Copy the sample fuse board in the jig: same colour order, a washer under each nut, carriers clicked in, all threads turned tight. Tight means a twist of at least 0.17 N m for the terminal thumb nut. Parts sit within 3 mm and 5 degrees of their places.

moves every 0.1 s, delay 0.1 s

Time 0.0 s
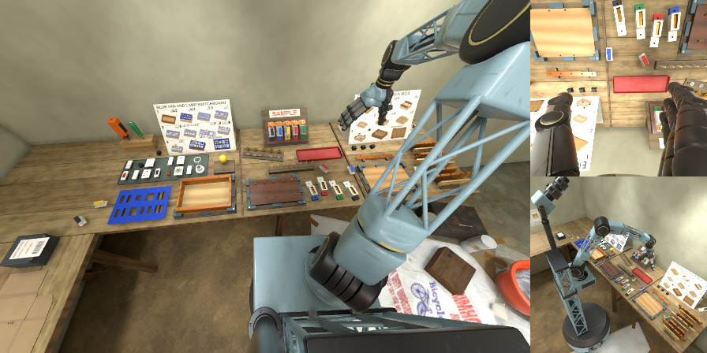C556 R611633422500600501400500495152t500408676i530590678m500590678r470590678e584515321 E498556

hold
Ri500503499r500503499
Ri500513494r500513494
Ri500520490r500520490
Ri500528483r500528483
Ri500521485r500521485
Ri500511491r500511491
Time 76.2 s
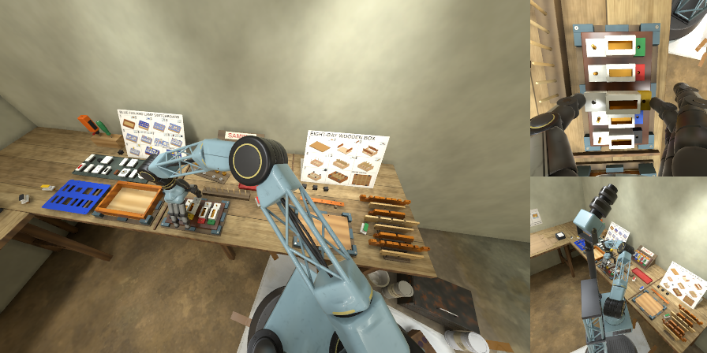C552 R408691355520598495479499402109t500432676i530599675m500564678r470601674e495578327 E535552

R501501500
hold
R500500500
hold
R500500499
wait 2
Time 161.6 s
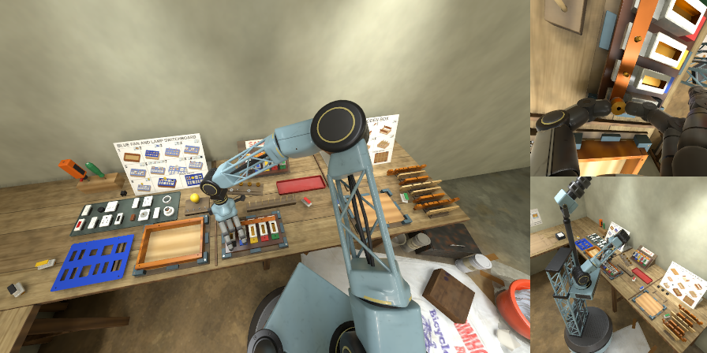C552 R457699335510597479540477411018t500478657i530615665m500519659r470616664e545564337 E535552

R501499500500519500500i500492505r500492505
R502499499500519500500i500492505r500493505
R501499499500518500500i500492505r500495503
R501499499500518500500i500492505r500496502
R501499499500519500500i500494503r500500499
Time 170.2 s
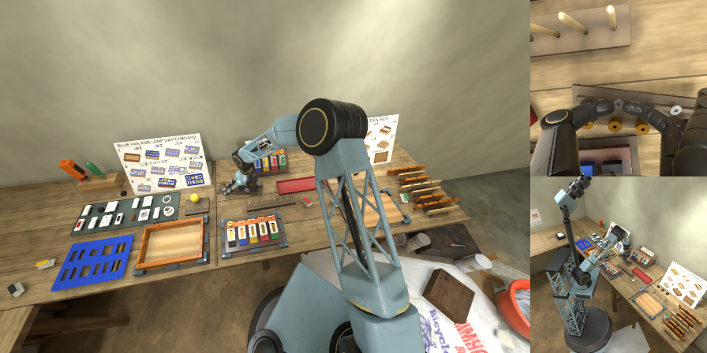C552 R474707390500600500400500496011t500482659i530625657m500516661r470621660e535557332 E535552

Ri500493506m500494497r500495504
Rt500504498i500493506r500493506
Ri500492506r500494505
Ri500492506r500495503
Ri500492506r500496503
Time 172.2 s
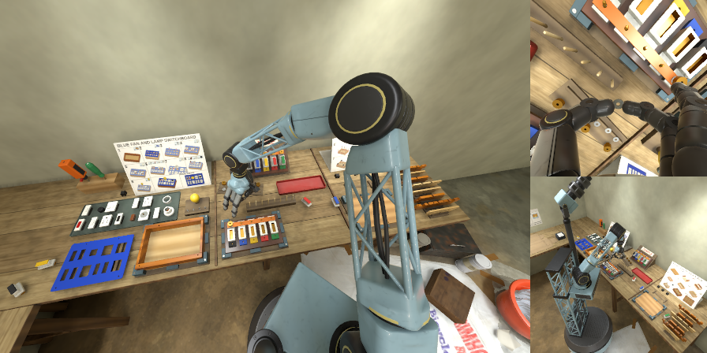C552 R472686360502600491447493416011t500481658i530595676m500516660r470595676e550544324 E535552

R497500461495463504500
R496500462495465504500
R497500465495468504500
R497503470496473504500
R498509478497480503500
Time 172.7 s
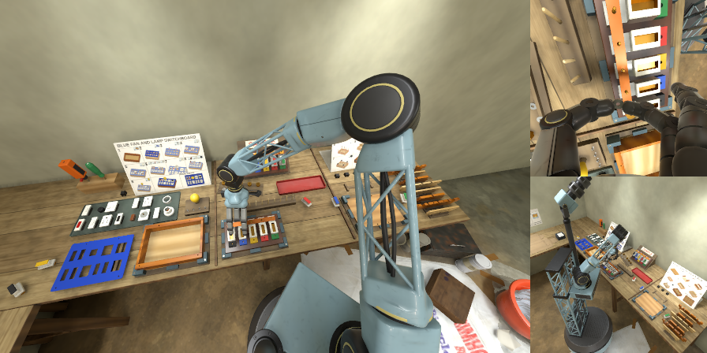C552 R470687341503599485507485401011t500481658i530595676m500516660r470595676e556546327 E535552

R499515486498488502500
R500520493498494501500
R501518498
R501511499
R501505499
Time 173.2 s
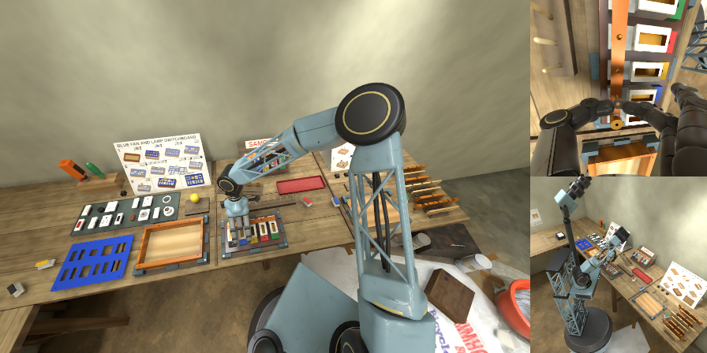C552 R469695338503598483519482403011t500481658i530595676m500516660r470595676e554552331 E535552

hold
hold
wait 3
R500501500
R500503500
R501505499
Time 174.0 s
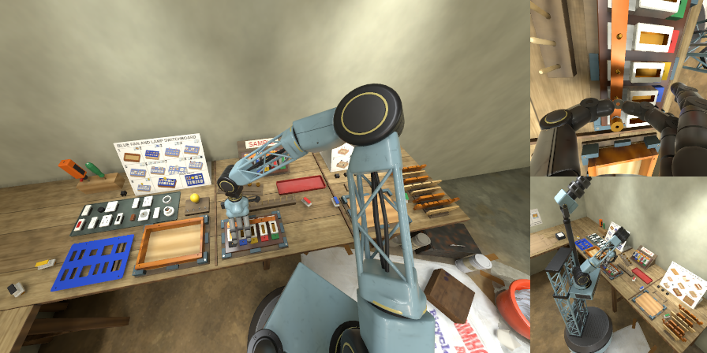C552 R469696338503598483519483403011t500481658i530595676m500516660r470595676e554553331 E535552

R501505499
R501505499
R501505500
R501505500
R500505499
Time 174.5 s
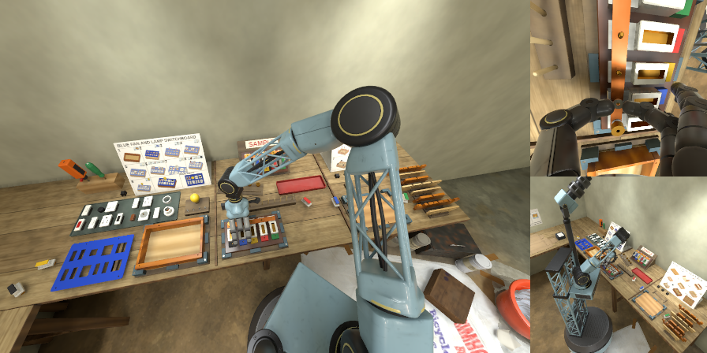C552 R469698338503598483519482403011t500481658i530595676m500516660r470595676e553554332 E535552

R500504499
R501500500
R501499500
hold
hold
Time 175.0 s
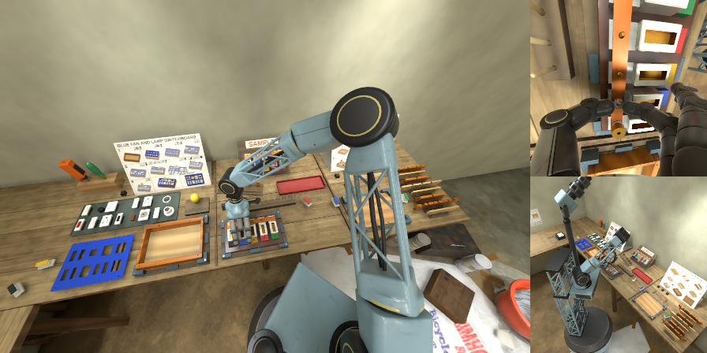C552 R470699338503598483519482403011t500481658i530595676m500516660r470595676e553554332 E535552

hold
hold
R500500499t500502499m500495498
Rt500501500m500499500
Rt500499500m500501500
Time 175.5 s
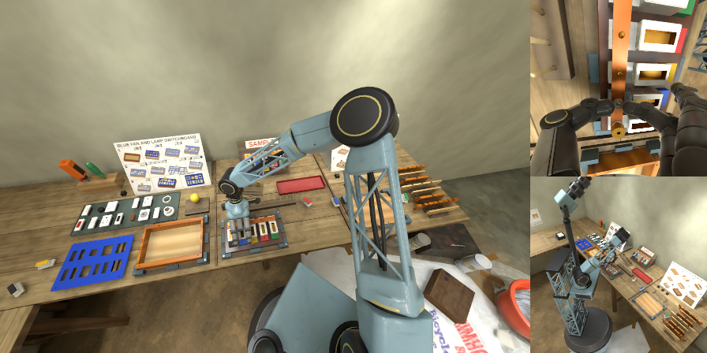C552 R469699338503598483519483403011t500481658i530595676m500516660r470595676e553554332 E535552

hold
Rt500498500m500502500
Rt500498500m500502500
Rt500497500m500504500
Rt500498500
hold
Rm500503501
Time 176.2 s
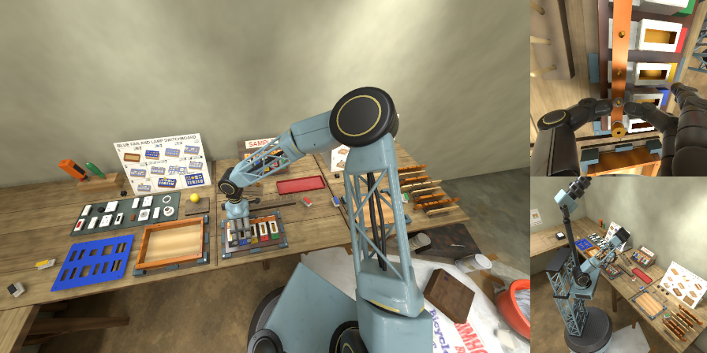C552 R469699338503598483519482403017t500478658i530595676m500519659r470595676e553554332 E535552

R501498499501500501500
R501492499
R501485499503500500500i500502499m500501501r500502499
R501482499505500501500i500515492m500499500r500515492
R501483499506500501500i500517491r500517491
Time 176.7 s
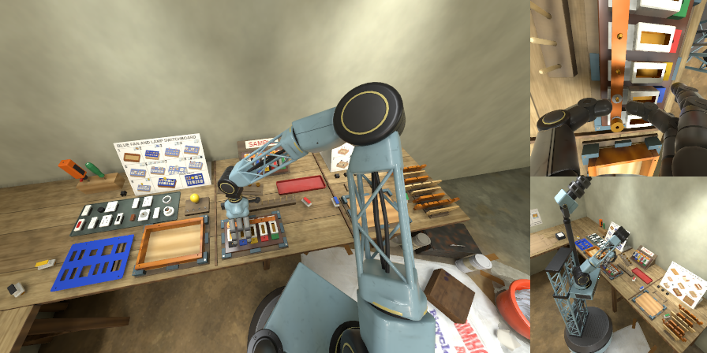C552 R469694338502599487519487403020t500478658i530599674m500521660r470599674e554549328 E535552

R502489499504500501500i500516490r500516490
R500494500503500501500i500515490r500515489
Ri500513491r500513490
R501499499i500509493
Ri500504496r500505496
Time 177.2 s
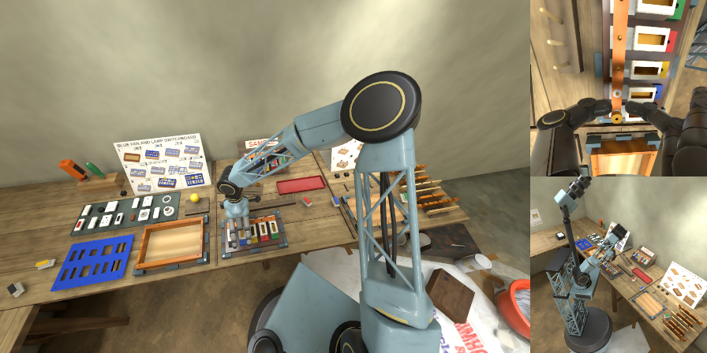C552 R469691338501600492519492402019t500478658i530621660m500520660r470621660e554544325 E535552

hold
hold
R496500508t500498500i500505496m500502500
R491500519i500505496
R483501536501501500500
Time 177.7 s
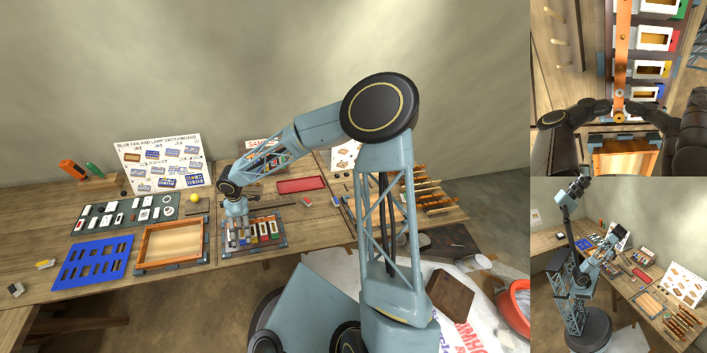C552 R467691342501600492519492402021t500477658i530623659m500521660r470624657e553546327 E535552

R477501549502502500500
R473501557502502500500
R471501561503502500500
R471501561503502500500
R470501560503502500500
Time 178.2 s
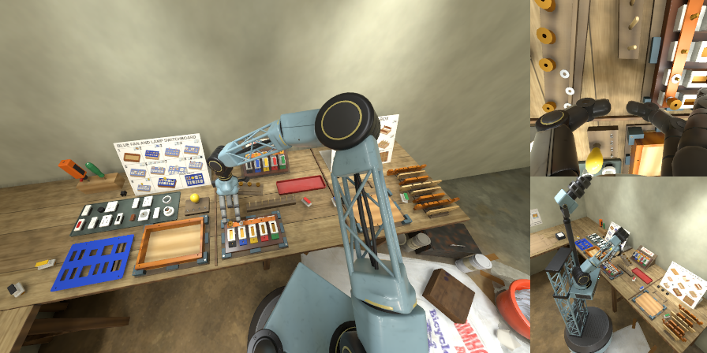C552 R454691368501600494516494401023t500476658i530625657m500522660r470624657e546558334 E535552

R471501560503502500500
R473501558503502500500
R477502548503502500500
R483504536503502501500
R490510521503501501500
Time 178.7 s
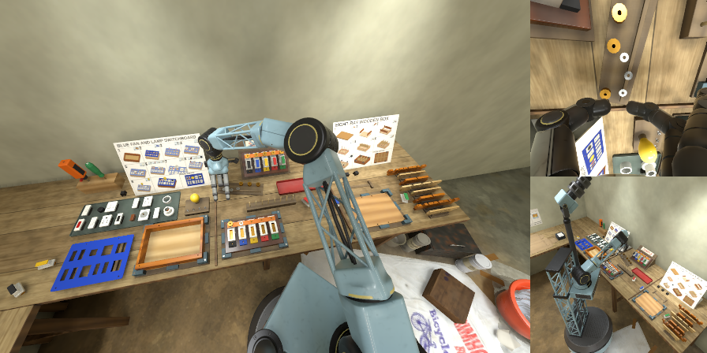C552 R439692398501600496512496401023t500476658i530625657m500522660r470624657e529580341 E535552

R496515510
R498513503502500500500
R500508501
hold
R501501499
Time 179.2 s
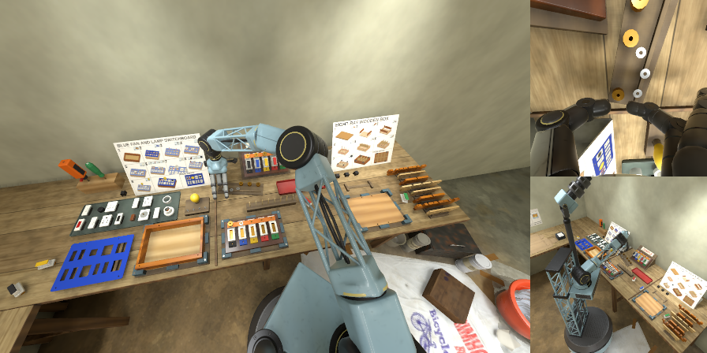C552 R437697402501600498512498401023t500476658i530625657m500522660r470624657e526584342 E535552

hold
hold
hold
R502506499
R502513499501500501500
R501516499
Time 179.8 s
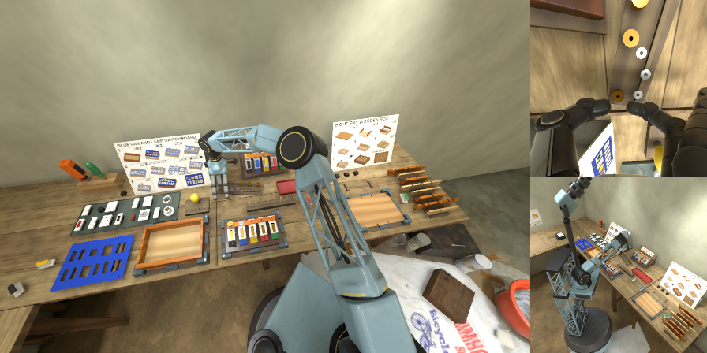C552 R437699401501600498512498401023t500476658i530625657m500522660r470624657e526584342 E535552

R501514499e498514504
R501511498
R501508499
R500502499500500500500
R500500499
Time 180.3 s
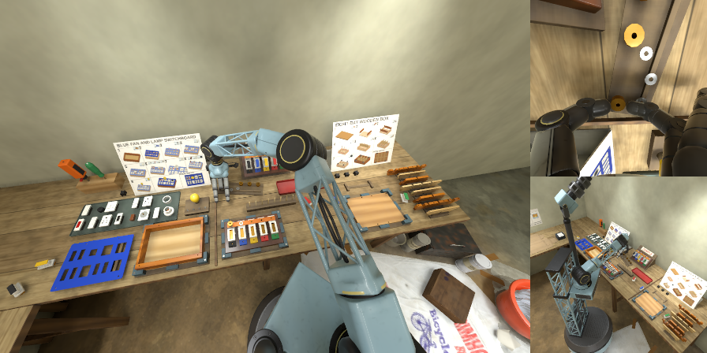C552 R437705401500600499512499401023t500476658i530625657m500522660r470624657e526588343 E535552

hold
Rt500503500m500498500
Rt500506500m500495500
Rm500495500
Rt500500499m500499499
Rt500501498i500498501m500495497r500498501
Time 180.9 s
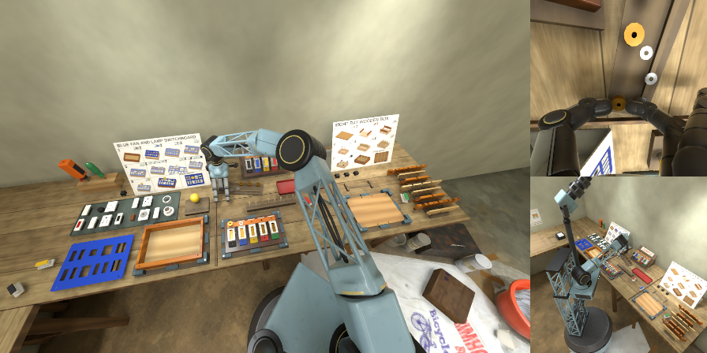C552 R437705401500600499512499401018t500479659i530625657m500520661r470624657e526588343 E535552

Rt500502498i500496504r500494505
Ri500493506m500495498r500493506
Ri500492506
Rr500493505
Rt500503499i500495504r500494504
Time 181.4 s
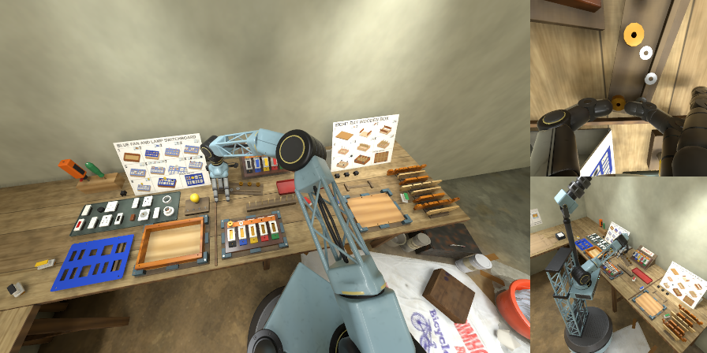C552 R437705401500600499512499401017t500478658i530616664m500519660r470617663e526588343 E535552

Ri500496503r500495504
R501499500
R501492500
R501482498
R503470494t500504498i500498501m500495498
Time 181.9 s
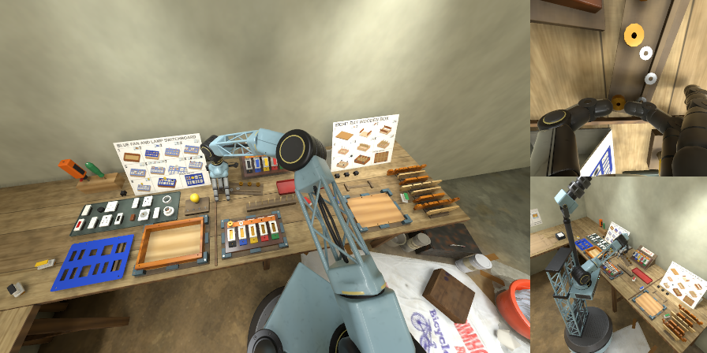C552 R437704401500600499512499401016t500479658i530612667m500519660r470612667e526587343 E535552

R506463488i500496502m500494498
R512465478500499500500i500494503m500493497r500498501
R517473467t500505497i500494504m500492496r500497502
R523483456499499500500t500506497i500494504m500491496r500496502
R526491447499498500500i500494504r500494503
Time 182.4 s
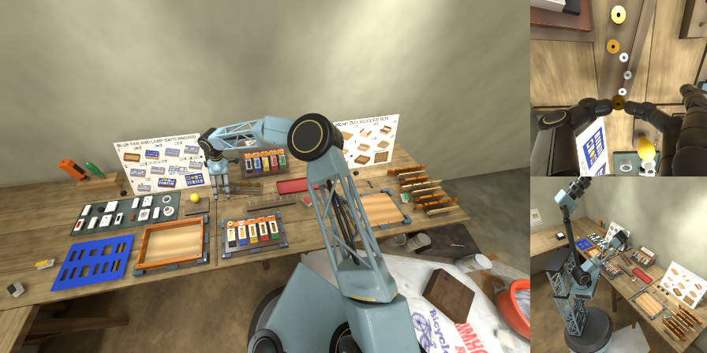C552 R442688392500600499512499401016t500479658i530606670m500519660r470610669e534571338 E535552

R528496443499498500500t500507497i500494503m500490496r500494503e524468487
R528498442499498500500i500495502r500492504
R529499442498498500500i500496502r500492504
R528500442498498500500
R527499444498498499500i500498501m500490495r500495502
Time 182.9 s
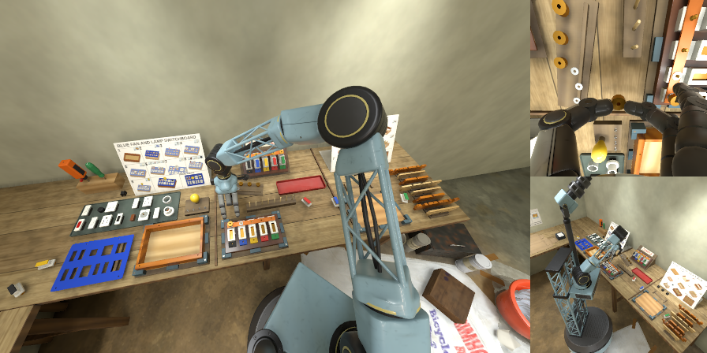C552 R457686363500600500516500401016t500479658i530597675m500519661r470599674e547551329 E535552

R526500448499498499500
R520502458499498500500
R515505470
R509511483
R505515492
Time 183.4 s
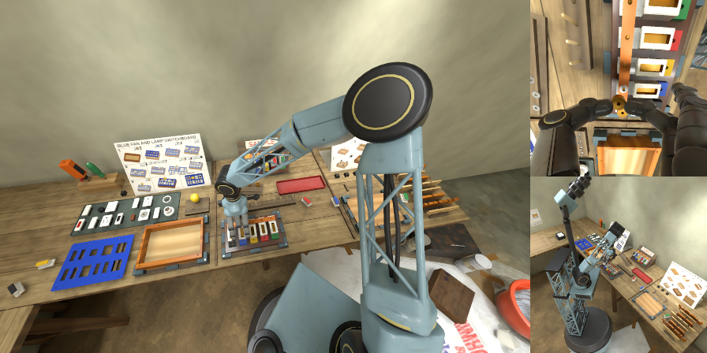C552 R469688338500600499519499402016t500479658i530595676m500519661r470595676e551539320 E535552

R502512497
R501506500499499500500
R501502500
hold
R500501499
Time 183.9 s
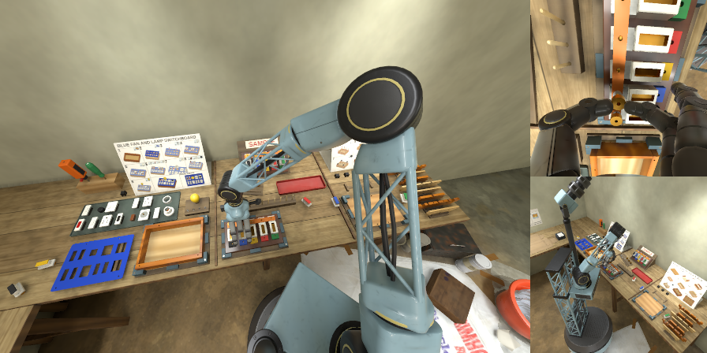C552 R470692337500600498520498402016t500479658i530595676m500519661r470595676e551541322 E535552

hold
hold
hold
R501501500499500500500
R501503501498500499500
R501504501497500499500
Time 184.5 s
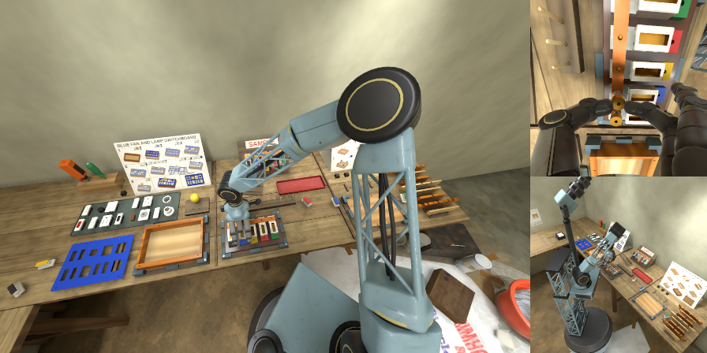C552 R469692337500600497520497402016t500479658i530595676m500519661r470595676e551542323 E535552

R500504500
R501505500
R501505499
R501504499
R501500499
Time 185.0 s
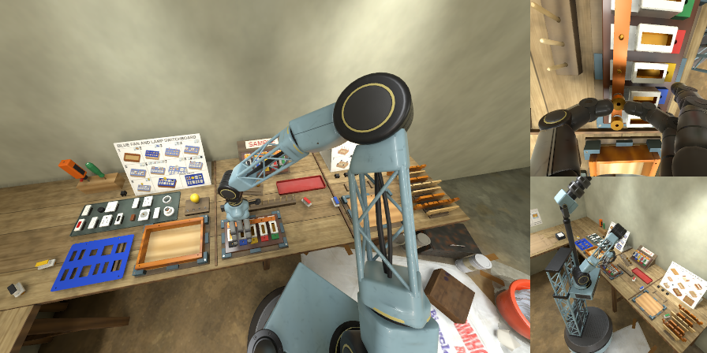C552 R469695338501600495520494402015t500480658i530595676m500518660r470595676e550545325 E535552

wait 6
R501501498
hold
R502501499
hold
R501501500
hold
R500501500
hold
R499501499
hold
R500500498
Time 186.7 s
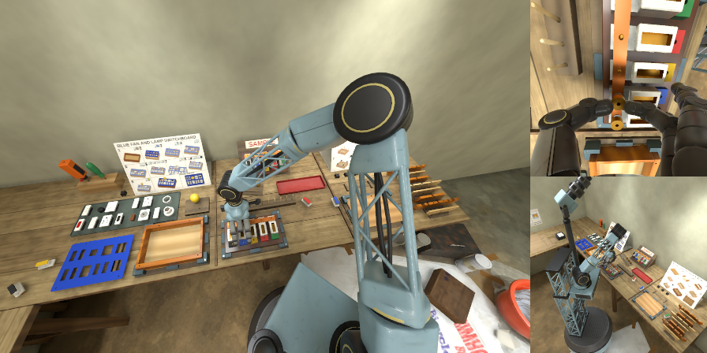C552 R469695338501600495520494402015t500480658i530595676m500518660r470595676e550545325 E535552

hold
R501501497
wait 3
R501501499
hold
R500501500
hold
hold
R501500499
hold
